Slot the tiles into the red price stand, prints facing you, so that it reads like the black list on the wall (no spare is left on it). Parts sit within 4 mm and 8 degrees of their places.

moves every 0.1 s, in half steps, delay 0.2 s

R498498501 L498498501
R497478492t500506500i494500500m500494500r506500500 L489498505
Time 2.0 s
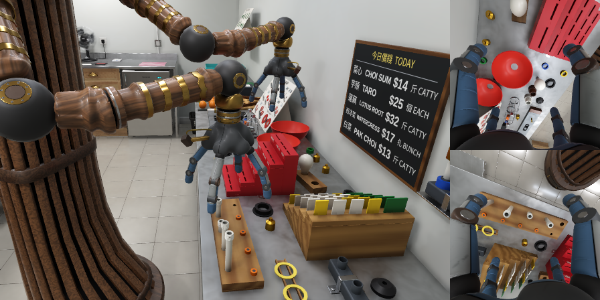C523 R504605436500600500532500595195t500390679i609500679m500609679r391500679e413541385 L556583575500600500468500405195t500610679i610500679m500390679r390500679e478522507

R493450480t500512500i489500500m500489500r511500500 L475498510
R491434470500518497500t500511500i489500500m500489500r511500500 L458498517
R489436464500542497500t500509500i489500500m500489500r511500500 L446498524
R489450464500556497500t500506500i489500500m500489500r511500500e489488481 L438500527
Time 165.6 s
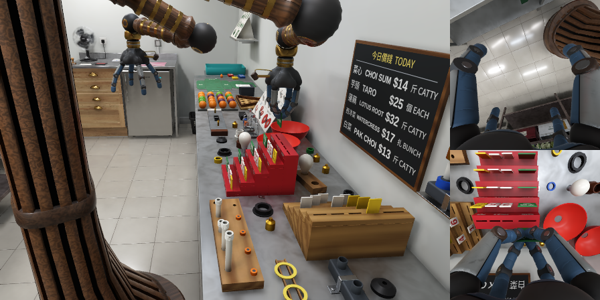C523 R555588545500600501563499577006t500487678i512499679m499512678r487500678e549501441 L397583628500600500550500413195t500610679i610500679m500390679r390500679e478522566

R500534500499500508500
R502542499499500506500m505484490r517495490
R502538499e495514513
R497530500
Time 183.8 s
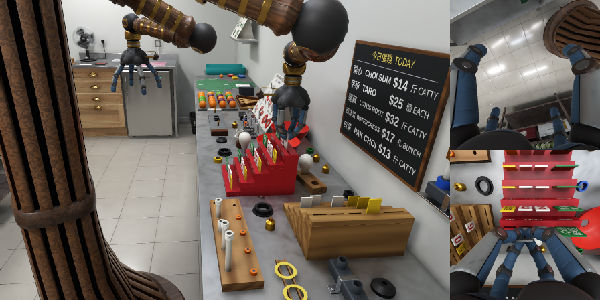C523 R558600520499600498564502577005t500488678i512499678m499512678r488501678e546506420 L397583628500600500550500413195t500610679i610500679m500390679r390500679e478522566

R497510500
hold
hold
Rt499508495i489504494m501488493r513496492
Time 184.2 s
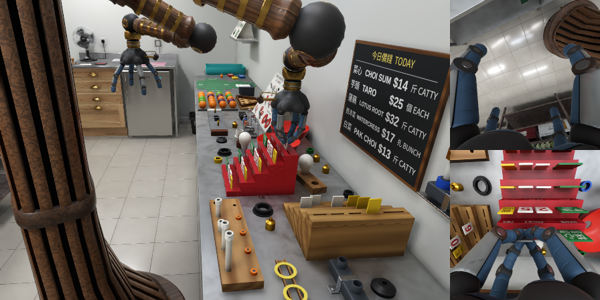C523 R558604520499600498564502577005t500488678i512500678m499512678r488501678e545508421 L397583628500600500550500413195t500610679i610500679m500390679r390500679e478522566

R497500500t500503499i496501498m501496498r505498498
Rt500499500i501500500m500501500r499500500
Rt500499500i501500500m500501500r499500500
R497498500t500498500i502500500m500502500r498499500
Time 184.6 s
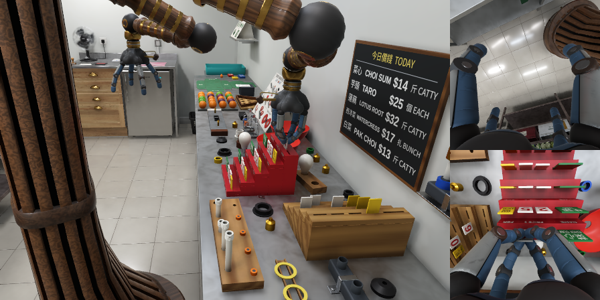C523 R558604520499600498564502577006t500487678i512499678m499513678r487501678e545508421 L397583628500600500550500413195t500610679i610500679m500390679r390500679e478522566

R497496500t500498500i502501500r498499500
R497484500t500494500i506501500m501506500r494499500
R499470498t500487500i513501500m501512500r486499500
R499458496500502500500m501512500r488499500e509476499
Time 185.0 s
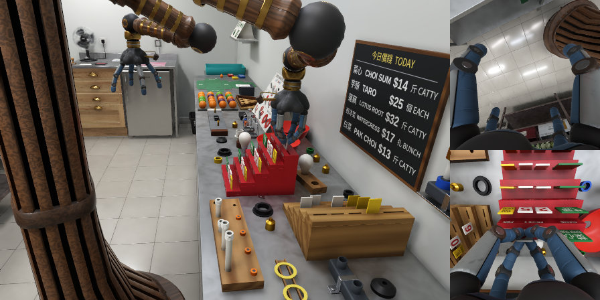C523 R558603520499600498564502577011t500485678i514499678m499515679r485501679e545508421 L397583628500600500550500413195t500610679i610500679m500390679r390500679e478522566

R504452488500508500500i509500501
R518456463500522500500
R534466434500538500500
R546478409500552500500e480496426
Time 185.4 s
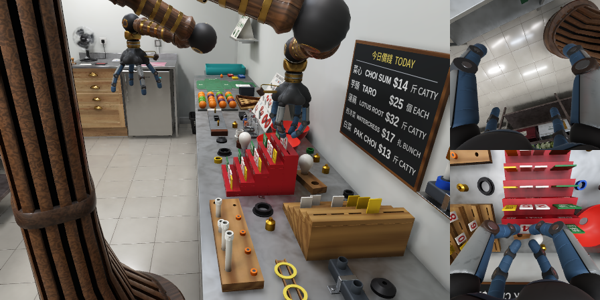C523 R559595519499600498566502575034t500472678i526500678m500526678r473500678e547503418 L397583628500600500550500413195t500610679i610500679m500390679r390500679e478522566

R553488394500560500500e472500419
R555496390500562500500e468504420
R556502392499562498500e465510427
R555504395499562498500e464512435
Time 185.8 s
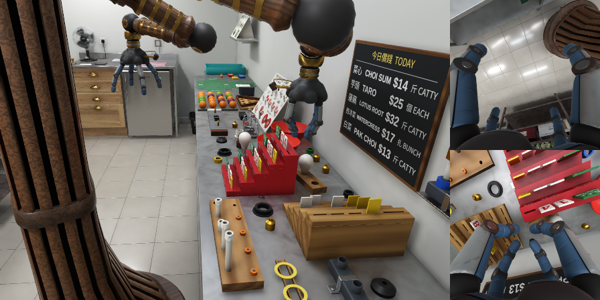C523 R569590501499600499588502547036t500472678i527500679m500528679r472500679e542502402 L397583628500600500550500413195t500610679i610500679m500390679r390500679e478521566

R555508395499562498500e464512442
R553512394499562498500e464512449
R553516394499560498500e466512455
R554520396499560498500e467516464
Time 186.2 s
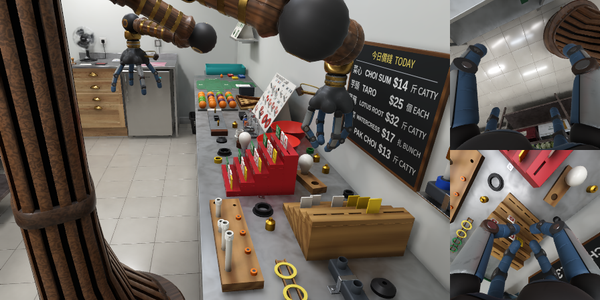C523 R582591477499600500600501500036t500472678i527500679m500528679r472500679e534505386 L397583628500600500550500413195t500610679i610500679m500390679r390500679e478522566

R552526400499558498500e472520474
R544530413499552498500e477520482
R535532429498542497500e484520492
R523530452498526497500e491518501
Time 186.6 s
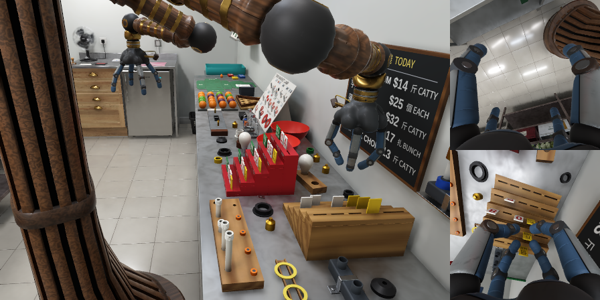C523 R594596454499600501590501456036t500472678i527500679m500528679r472500679e526508376 L397582628500600500550500413195t500610679i610500679m500390679r390500679e478521566

R509528479499514498500e497514507
R501516494
hold
hold
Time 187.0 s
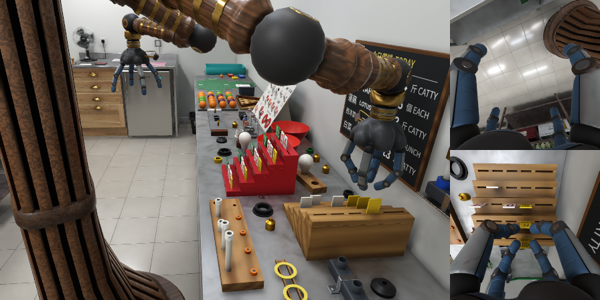C523 R600604442499600500577501436036t500472678i527500679m500528679r472500679e523512375 L397583628500600500550500413195t500610679i610500679m500390679r390500679e478522566

hold
hold
hold
hold
